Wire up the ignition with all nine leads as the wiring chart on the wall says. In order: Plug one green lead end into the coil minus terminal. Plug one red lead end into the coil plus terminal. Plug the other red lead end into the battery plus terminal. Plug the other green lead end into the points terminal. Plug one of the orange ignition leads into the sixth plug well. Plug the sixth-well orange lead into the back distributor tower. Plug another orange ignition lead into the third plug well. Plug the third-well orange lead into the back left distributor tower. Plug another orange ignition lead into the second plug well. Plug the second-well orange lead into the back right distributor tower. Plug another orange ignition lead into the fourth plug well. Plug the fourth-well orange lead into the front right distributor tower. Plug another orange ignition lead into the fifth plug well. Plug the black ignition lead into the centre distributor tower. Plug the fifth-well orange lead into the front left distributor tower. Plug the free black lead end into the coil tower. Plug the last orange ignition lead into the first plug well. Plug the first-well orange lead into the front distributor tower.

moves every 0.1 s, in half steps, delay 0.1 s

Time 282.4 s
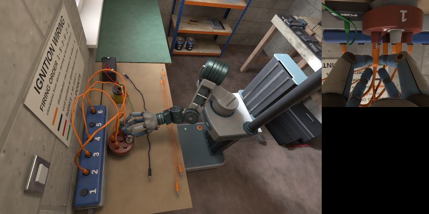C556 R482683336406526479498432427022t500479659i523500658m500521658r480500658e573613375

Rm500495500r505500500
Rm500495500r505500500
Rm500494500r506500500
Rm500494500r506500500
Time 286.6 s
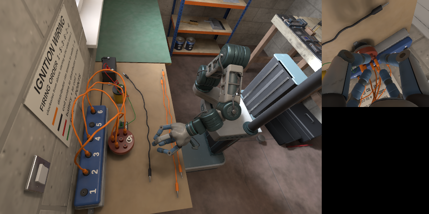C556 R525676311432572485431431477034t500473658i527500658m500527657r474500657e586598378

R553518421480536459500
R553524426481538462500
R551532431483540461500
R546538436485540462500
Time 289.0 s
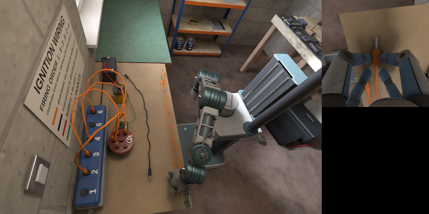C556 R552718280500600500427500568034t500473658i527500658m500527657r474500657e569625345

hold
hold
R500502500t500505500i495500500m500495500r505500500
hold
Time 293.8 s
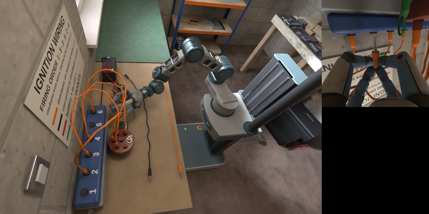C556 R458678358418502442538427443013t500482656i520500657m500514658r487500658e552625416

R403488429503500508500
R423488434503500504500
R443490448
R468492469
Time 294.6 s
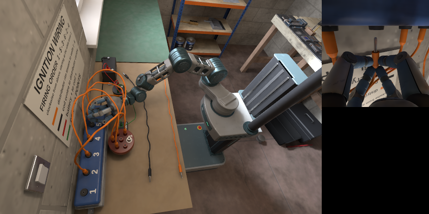C556 R439676345419500442541430442013t500481656i520500657m500514658r487500658e541630406

hold
hold
R501500498
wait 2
R497506496498500504500
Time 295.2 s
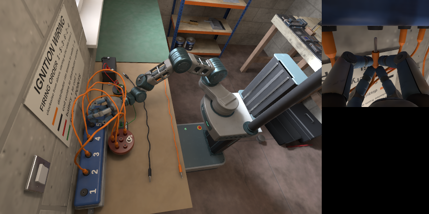C556 R440676345419500442541430442013t500481656i520500657m500514658r487500658e541630406

R495514496496500505500
R497516496
R500510500499500502500
R501510503
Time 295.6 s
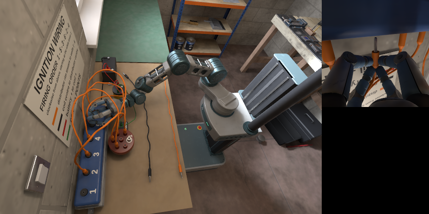C556 R439678344419497442543429444013t500481656i520500657m500514658r487500658e539633405

R499512502
R499512502
R500510500
hold
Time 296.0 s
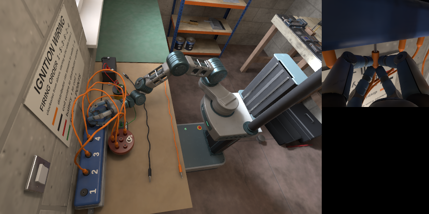C556 R439681344419497442543430443014t500481656i520500657m500514658r487500658e539635405

hold
R501500498
hold
Rt500513493i477500487m500474484r526500483
R500502500t500516491i473500484m500470480r531500479
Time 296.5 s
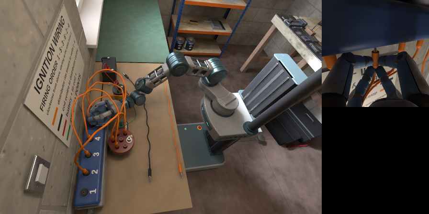C556 R439681344419497442543430443014t500481656i520500656m500514657r487500658e538635405

R500508500t500518489i470500481m500467477r533500476
R500514500t500518490
R501518498501500498500t500516492i473500484m500471481r530500479
R501518498t500517491i472500483m500469479r532500478
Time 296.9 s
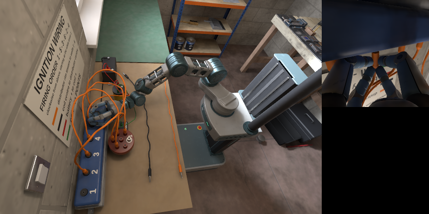C556 R439683344419497442543430443013t500481655i520500656m500513657r487500658e538637405

Rt500518490i470500481m500468477r533500476
hold
hold
R501502498i471500482m500468478r533500477
R501500498t500512494i478500488m500477485r524500484
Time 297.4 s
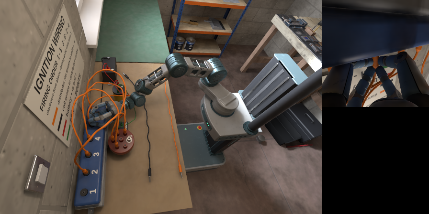C556 R439684344419497442543430443013t500481656i519500656m500513657r487500658e538637405

Rt500502499i493500496m500496495r504500494
Rt500495502i504500501m500509500r490500499
R499498497504498495500t500494502i505500501m500511501r489500500
R499496497507500490500t500494502i505500501m500511501r489500501
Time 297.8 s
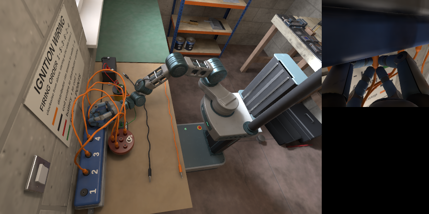C556 R439684344419498442542430443020t500479656i522500657m500518656r482500657e538636405

R499496497509500486500i504500501m500506501r495500501
R499494497509500486500i501500500m500501500r499500500
R497494501509500486500t500499500
R498494499509500486500i499500500
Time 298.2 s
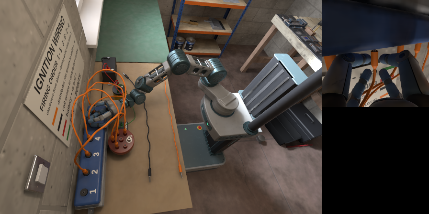C556 R439683344419509442536430439032t500474658i525500658m500525658r475500658e540629404

R498494499511500487500t500501500
R498494499511500487500
R497494501509500486500t500502499
R498496499509500486500
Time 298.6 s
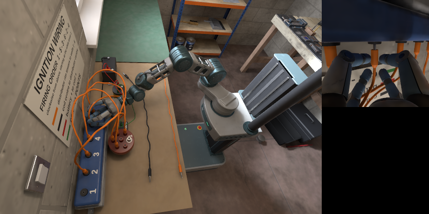C556 R439682344421520443530431434032t500474658i525500658m500525657r475500658e541624404

hold
hold
R500500500t500501500
hold
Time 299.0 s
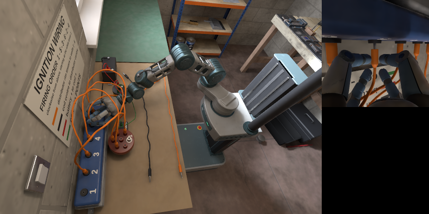C556 R438682344422526443527432432031t500475657i525500658m500525657r475500658e542623404

hold
hold
hold
R499500502
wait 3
Rt500505500i495500500m500495500r505500500
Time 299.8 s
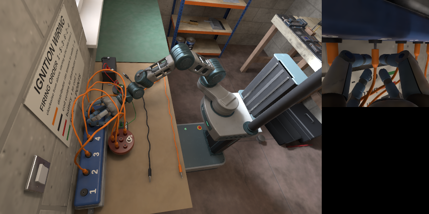C556 R438682344422526443527432432030t500476657i525500658m500525657r475500658e542623404

hold
Rt500502500i495500500m500495500r505500500
Rt500499500i500500499m500495500r505500500
Rm500495500r505500500
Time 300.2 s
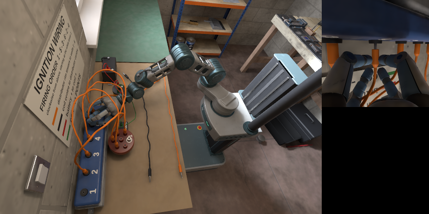C556 R438682344422526443527432432023t500477658i522500658m500519658r481500658e542623404

Rm500495500r505500500
Rm500495500r506500500
Rm500495500r506500500
Rm500494499r507500499
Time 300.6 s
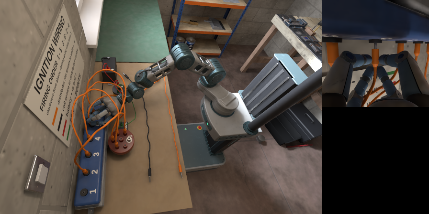C556 R438682344422526443527432432020t500477658i523500657m500515659r484500659e542623404

Rm500492499r503500498
Rt500502499m500496498r505500498
Rt500512494i484500492m500480488r521500488
Rt500522488i470500482m500467476r535500476
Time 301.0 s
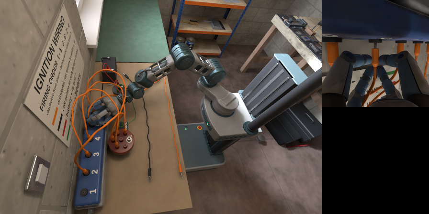C556 R438682344422526443527432432016t500479657i521500656m500513659r486500659e542623404

Ri471500483m500467477r534500477
R500502500501500498500t500516492i477500487m500473482r529500481
R500508500t500518491i473500484m500469479r533500478
R498516499501500498500
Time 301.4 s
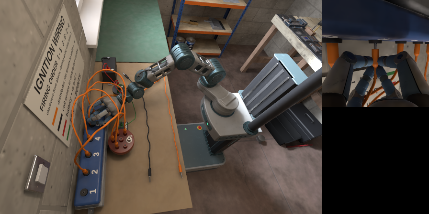C556 R438682344422526443526432432012t500481656i519500656m500512658r487500658e542623404

R498522499502500496500t500520489i470500481m500466475r537500474
R498526499t500523486i466500477m500462470r540500469
R500530500t500525484i463500473m500459466r543500465
R500532500
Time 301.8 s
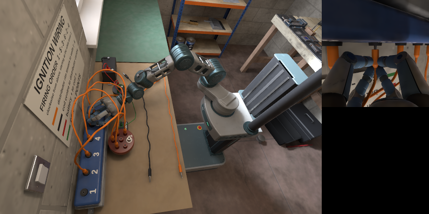C556 R438685344422527444526432432011t500482655i518500655m500511658r487500658e541624403

R500528500
R500526500t500523486i466500476m500461469r541500468
Rt500520489i470500481m500466474r537500474
Rt500516491i475500485m500470479r532500478
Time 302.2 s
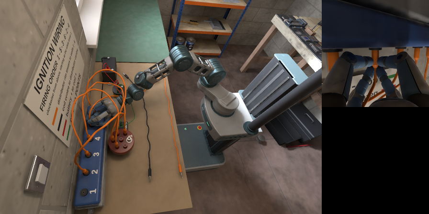C556 R438685344422526443527432432012t500481656i519500656m500512658r487500658e540625403

Rt500513494i480500489m500475484r527500483
Rt500509496i486500493m500481488r522500488
R500524500t500509496m500481489r521500488
R500514500t500505498i491500496m500489493r514500492
R500502500t500498500i500500499m500503497r499500497
R500502500t500494501i506500501m500513499r489500499
R500502500t500493502i507500502m500514500r487500500
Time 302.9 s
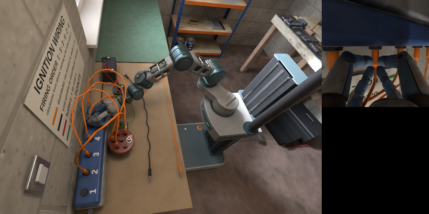C556 R438685344422528444525432431019t500479656i521500656m500517657r483500657e541624403

R504500502t500493502i507500502m500512501r488500500
R506496505t500497501i504500501m500505501r494500500
R526492519i501500500m500501500r499500500
R548490534t500501500m500499500
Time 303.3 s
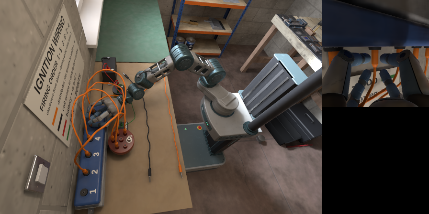C556 R440685345422528444525432431036t500473658i527500658m500527658r473500657e542622405

R577490548
R597490553499502497500e569456540
R608494552498502495500e578454540
R615496547497502492500
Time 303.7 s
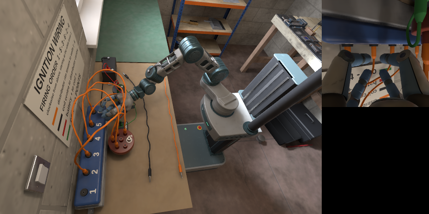C556 R459683356422529445523431431034t500473658i527500657m500526657r474500657e555614412

R617498543496502489500
R616498536494502486500
R610496515490506475500
R599496488485512462500
